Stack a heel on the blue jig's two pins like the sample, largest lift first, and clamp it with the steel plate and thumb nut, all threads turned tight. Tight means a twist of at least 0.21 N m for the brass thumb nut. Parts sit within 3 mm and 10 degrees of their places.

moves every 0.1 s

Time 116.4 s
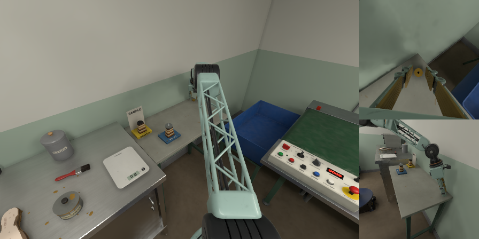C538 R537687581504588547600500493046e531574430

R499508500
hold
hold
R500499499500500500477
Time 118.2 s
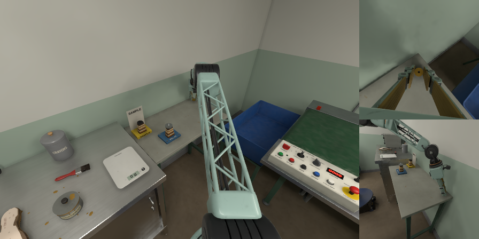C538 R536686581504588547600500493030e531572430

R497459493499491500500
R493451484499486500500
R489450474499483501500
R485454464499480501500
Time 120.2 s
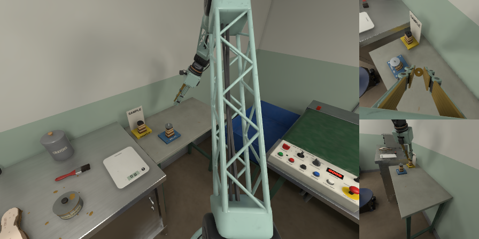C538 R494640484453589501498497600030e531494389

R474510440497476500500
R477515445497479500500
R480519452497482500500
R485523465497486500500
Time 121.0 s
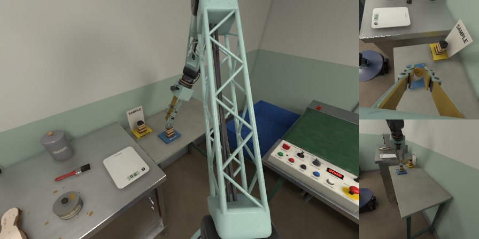C538 R482655456457588481461500592030e522495390

R500504500
R500502500500500500500
hold
hold
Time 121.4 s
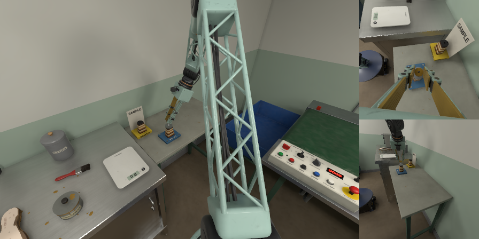C538 R482656456457588482461500592030e522495390

R500500500
R499502500
R499504500
R499505500
R500505500
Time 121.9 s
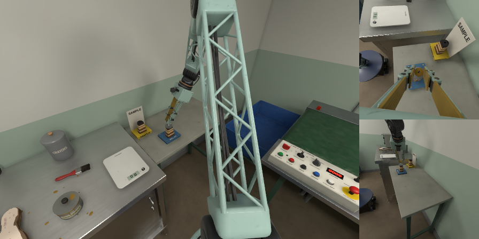C538 R482657456457588481461500592030e522496391

R500504500
R500505500
R500505500
R500505500
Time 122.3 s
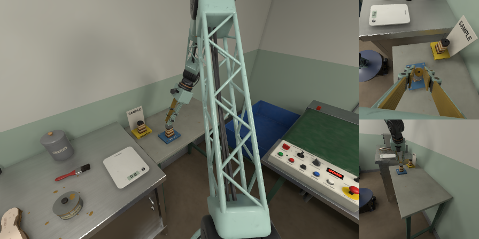C538 R482659456457588481461500592030e522497392

R500504500
R500504500
R500505500
R500505500
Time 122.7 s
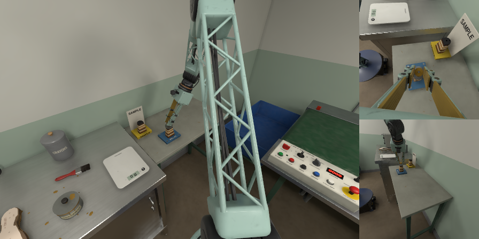C538 R482661456457588481461500592030e522498393

R500500500
hold
hold
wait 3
R500500500500500500513
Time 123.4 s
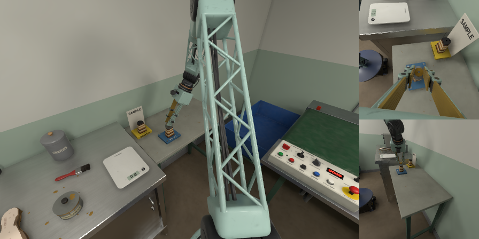C538 R482661456457588481461500592030e522498393

hold
hold
hold
R499500500500499500500
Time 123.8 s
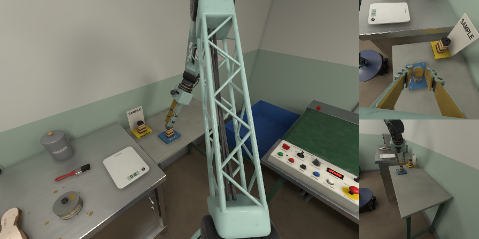C538 R482661456457588481461500592043e522498393

R499500501500493499500
R499500502501485498500
R499499502504475494500
R498499501507469491500
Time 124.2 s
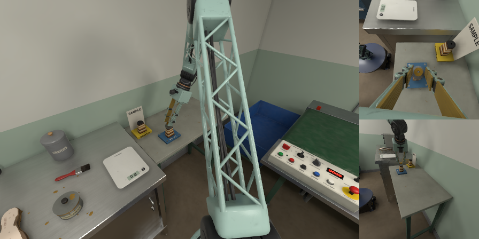C538 R481661456464590476444499583043e518500394

R497500500511466488500
R498501500514466487500
R499502498517465488500
R500502498518465491500
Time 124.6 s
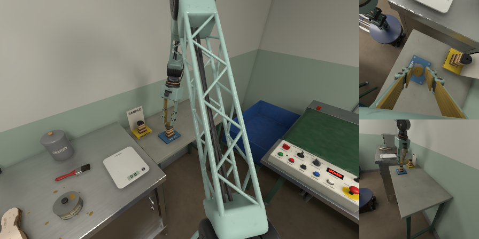C538 R481661456489598481412499547043e506496389

R500503498517465494500
R500502498515467496500
R500501498510473497500
R501500499505481499480
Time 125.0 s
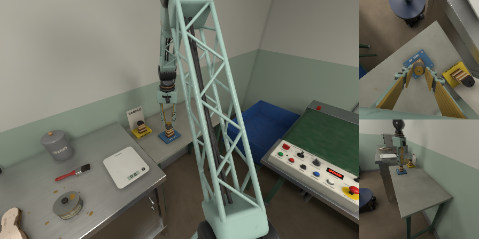C538 R481662456500600499400500503043e500489381

R500501500501490499500
hold
R500500500500500500500
hold
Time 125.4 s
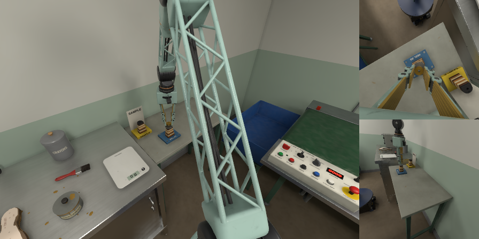C538 R481662456500600500400500494030e500488380

hold
R500500500500500500492
hold
hold
R500500500500517500500
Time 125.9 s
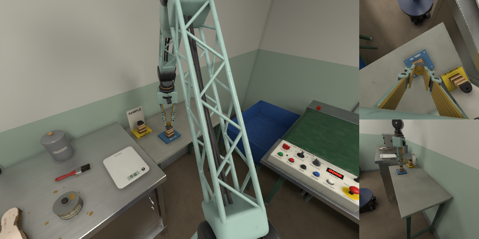C538 R481662456500600500400500495029e500488380

R500500500500534500500
R500500500500543500500
R500500500500542500500
R500500500500542500500
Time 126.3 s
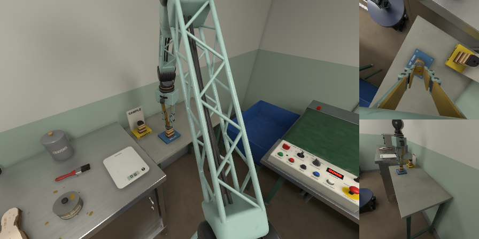C538 R481662456500600500414500552029e500488380

R500500500500542500500
R500500500500542500500
R500500500500543500500
R500500500500543500500
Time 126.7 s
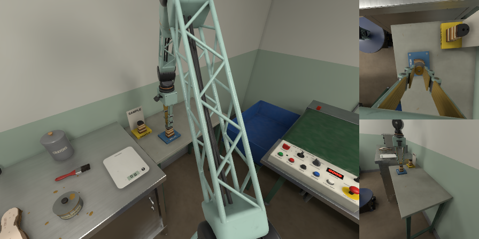C538 R481662456500600500460500591029e500488380

R500500500500542501500
R500500500500542500500
R500500500500542500500
R499500500500542500500
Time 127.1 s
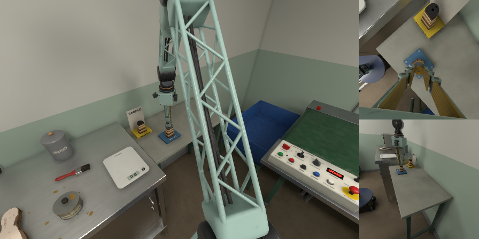C538 R481662455500600500518500598029e500488380

R500500500500542500500
R500500500500543500504
R500500500500542500500
R500500500500542500500
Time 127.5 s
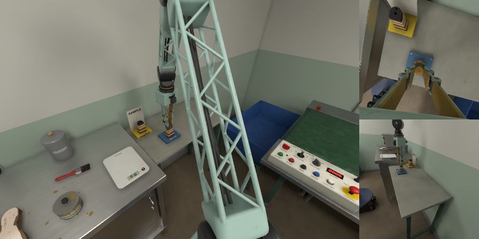C538 R481662455500600500571500570029e500489380

R500500500500542500500
R500500500500542500500
R500500500500542500500
R500500500500543500500
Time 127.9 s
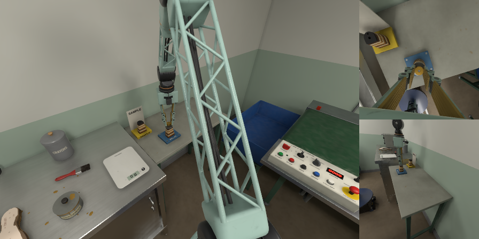C538 R481662456500600500599500517029e500489381

R500500500500543500500
R500500500500542500500
R500500500500542500500
R500500500500542500500
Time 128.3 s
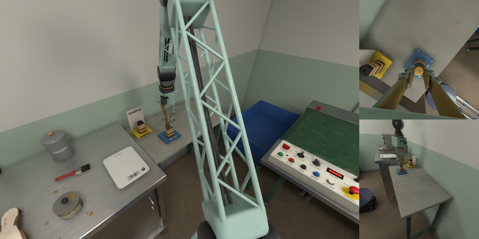C538 R481662455500600500591500458029e500489381

R500500500500542500500
R500500500500543500500
R500500500500543500500
R500500500500542500500
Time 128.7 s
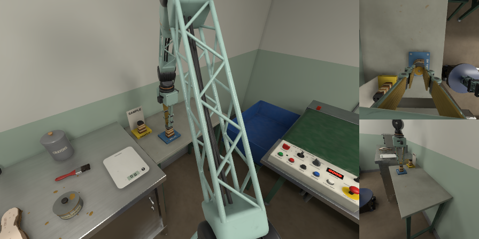C538 R481662456500600500550500414029e500489381

R500500500500542500500
R500500500500542500500
R500500500500542500500
R500500500500542500500
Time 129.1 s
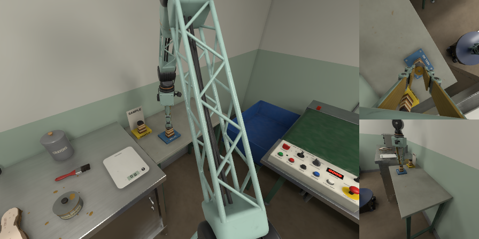C538 R481662455500600500492500400029e500489381

R500500500500542500500
R500500500500543500500
R500500500500543500500
R500500500500542500500
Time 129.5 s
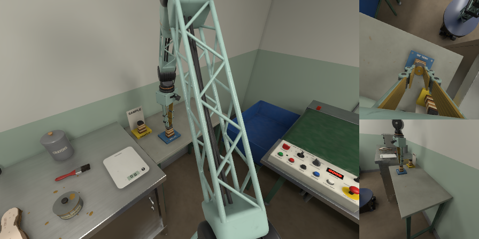C538 R481662455500600500437500423029e500489381

R500500500500542500500
R500500500500535500500
R500500501500525500512
R500500500500513500500
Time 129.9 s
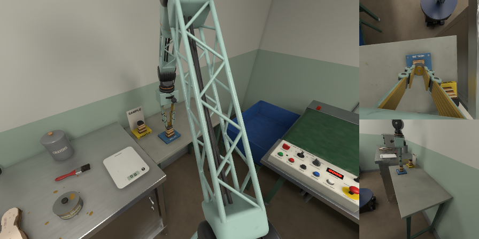C538 R481662456500600500409500458029e500489381

R500500500500505500500
hold
hold
hold
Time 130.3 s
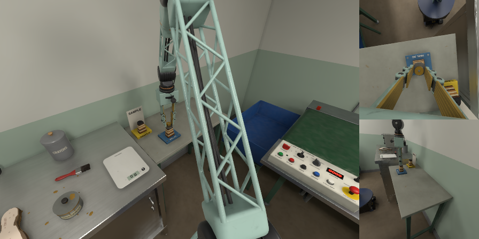C538 R481662455500600500409500459041e500489381

R500500500500483500500
R500500500500466500500
R500500500500458500500
R500500500500458500500
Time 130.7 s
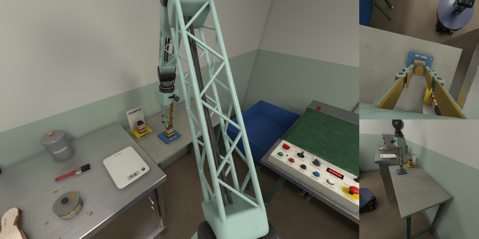C538 R481662456500600500436500424041e500489381

R500500500500458500500
R500500500500457500500
R500500500500457500500
R500500500500458500500
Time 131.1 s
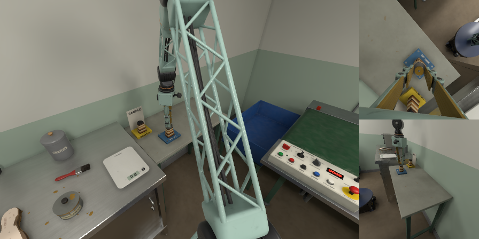C538 R481662456500600500491500400041e500489381

R500500500500458500500
R500500500500458500500
R500500500500458500500
R500500500500458500500
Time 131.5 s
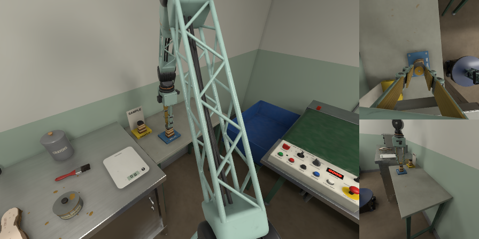C538 R481662456500600500549500413041e500489381

R500500500500458500500
R500500500500458500500
R500500500500458500500
R500500500500457500500
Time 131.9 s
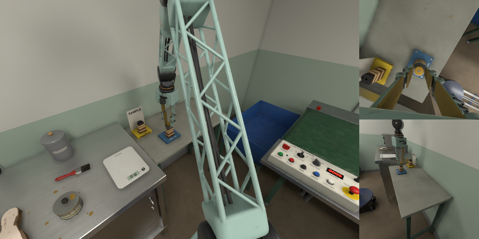C538 R481662456500600500590500457041e500489380

R500500500500458500500
R500500500500458500500
R500500500500458500500
R500500500500457500500
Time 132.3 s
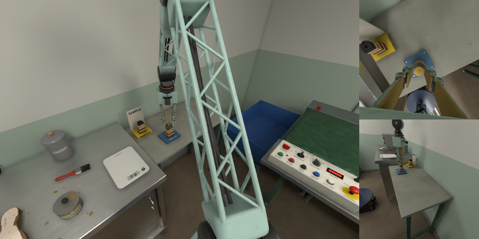C538 R481662456500600500600500508041e500489380

R500500500500458500500
R500500500500458500500
R500500500500458500500
R500500500500458500500
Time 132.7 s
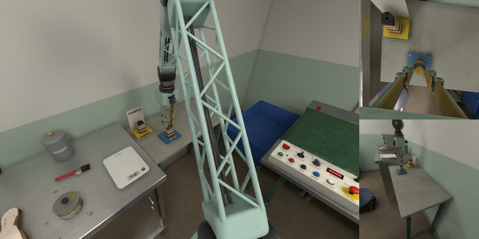C538 R481662456500600500572500570041e500489380

R500500500500458500500
R500500500500458500500
R500500500500458500500
R500500500500458500500
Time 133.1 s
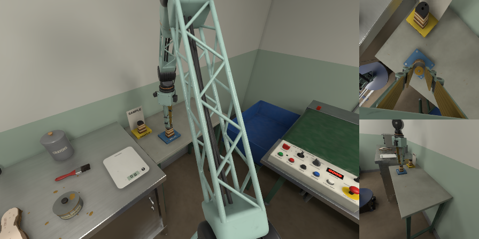C538 R481662456500600500520500598041e500489381

R500500500500457500500
R500500500500457500500
R500500500500458500500
R500500500500458500500
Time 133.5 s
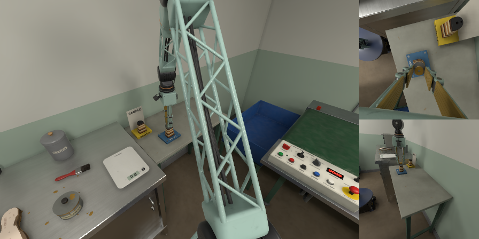C538 R481662456500600500460500592041e500489381

R500500500500458500500
R500500500500458500500
R500500500500458500500
R500500500500458500500
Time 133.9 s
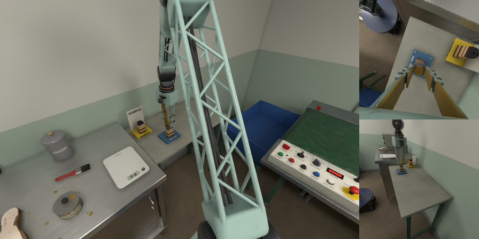C538 R481662456500600500415500552041e500489381

R500500500500458500500
R500500500500458500500
R500500500500464500500
R500500500500475500482
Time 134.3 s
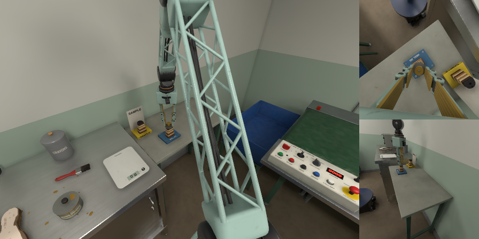C538 R481662456500600500400500500041e500489381

R500500500500487500500
hold
hold
hold
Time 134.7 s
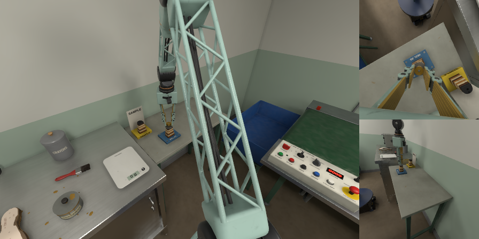C538 R481662456500600500400500493031e500489381

R500500500500500500500
hold
R500500500500500500490
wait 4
R500500500500517500500
R500500500500534500500
R500500500500542500500
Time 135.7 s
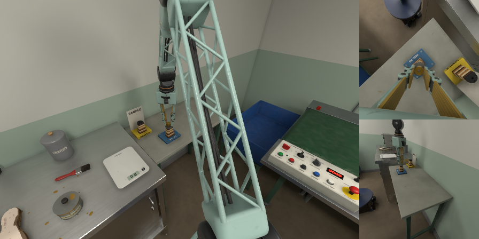C538 R481662456500600500403500523031e500489381

R500500500500542500500
R500500500500542500500
R500500500500542500500
R500500500500542500500
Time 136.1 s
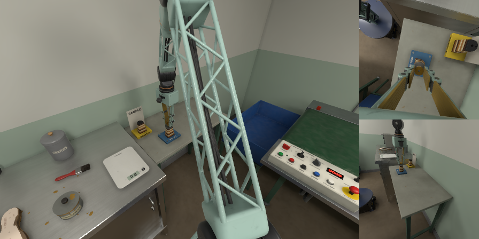C538 R481662456500600500428500569031e500489381

R500500500500542500500
R500500500500542500500
R500500500500543500500
R500500500500543500500
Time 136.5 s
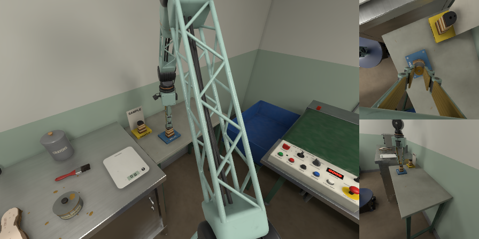C538 R481662456500600500488500599031e500489381

R500500500500542500500
R500500500500542500500
R500500500500542500500
R500500500500542500500
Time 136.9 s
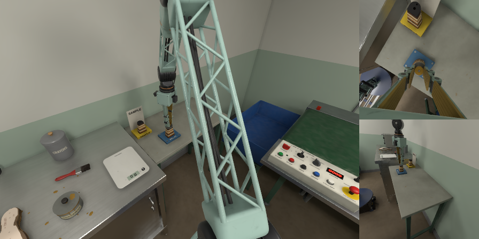C538 R481662455500600500546500589031e500489381

R500500501500542500500
R500500501500543500500
R500500501500543500500
R500500500500542500500
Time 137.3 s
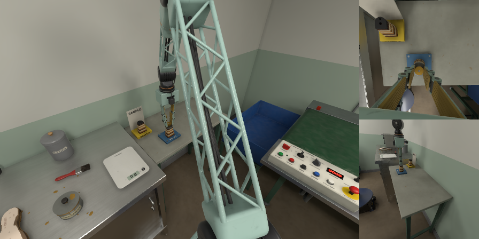C538 R481662456500600500589500546031e500489381

R500500501500542500500
R500500501500542500500
R500500501500542500500
R500500501500542500500
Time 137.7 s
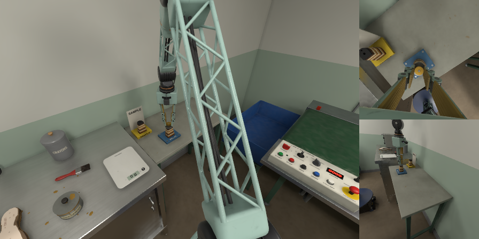C538 R481663456500600500599500488031e500489381

R500500501500542500500
R500500501500542500500
R500500501500543500500
R500500501500543500500
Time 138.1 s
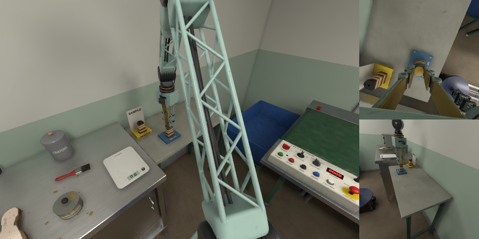C538 R481663456500600500574500433031e500489381

R500500501500542500500
R500500501500542500500
R500500501500542500500
R500500501500542500500
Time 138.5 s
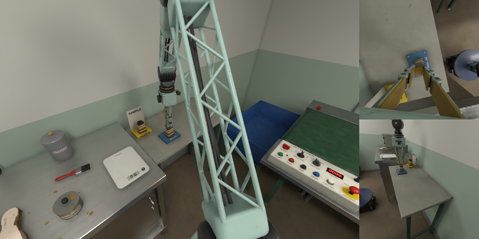C538 R481663456500600500524500403031e500489381

R500500501500542500500
R500500501500543500500
R500500500500543500500
R500500500500542500500
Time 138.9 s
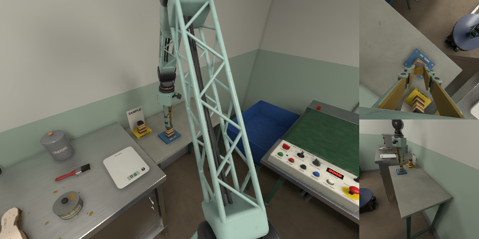C538 R481663455500600500464500407031e500489380

R500500500500542500500
R500500501500542500500
R500500501500542500500
R500500500500536500500
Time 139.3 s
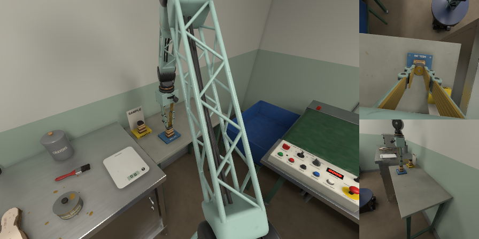C538 R481663456500600500418500443031e500489381

R500500500500525500510
R500500500500513500500
R500500500500505500500
R500500500
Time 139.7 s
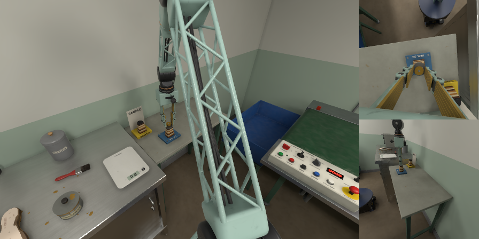C538 R481663456500600500409500459041e500489381

hold
hold
R500500500500483500500
R500500500500466500500
R500500500500458500500
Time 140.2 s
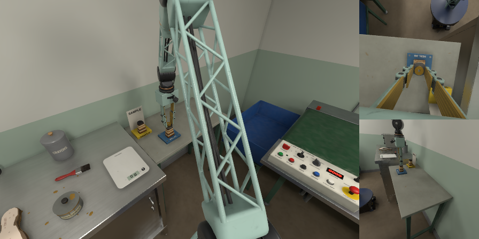C538 R481663456500600500426500433041e500489381

R500500500500457500500
R500500500500457500500
R500500500500458500500
R500500500500458500500
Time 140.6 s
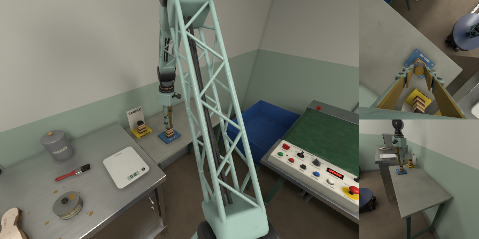C538 R481663456500600500477500403041e500489381

R500500500500458500500
R500500500500458500500
R500500500500458500500
R500500500500457500500
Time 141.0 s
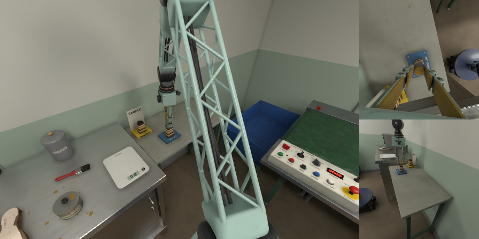C538 R481663456500600500537500407041e500489380

R500500500500458500500
R500500500500458500500
R500500500500458500500
R500500500500458499500
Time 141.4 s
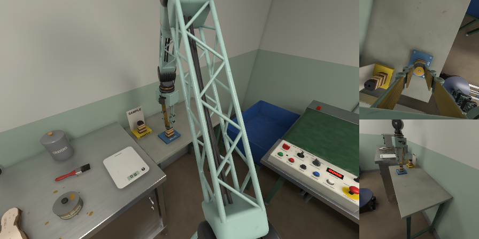C538 R481663456500600500583500445041e500489381

R500500500500458499500
R500500500500458500500
R500500500500458500500
R500500500500457500500
